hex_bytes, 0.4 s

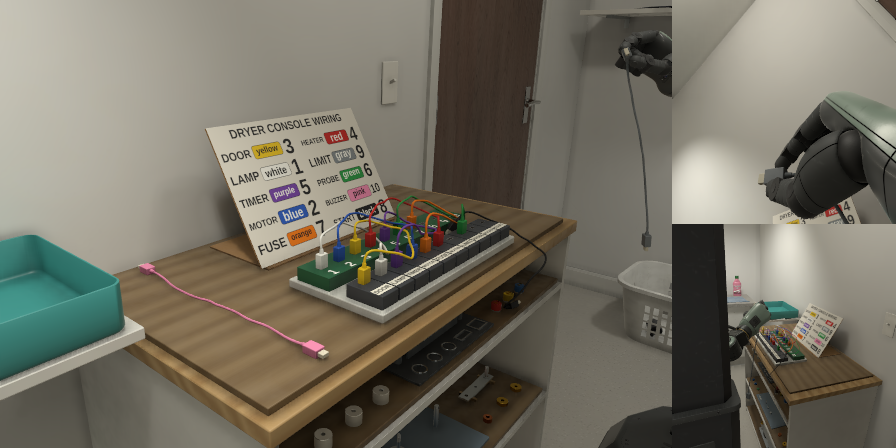R 544 29 1060, -86 1 -51, -39 -65 65, 4, tips 20 40 148, 21 71 150, 8 54 76, -14 52 67. Base. Camera 1267, 0 32 95, 100 0 0

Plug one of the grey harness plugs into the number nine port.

800800800800800800FFF80080080080080080080080080080080080096880180C
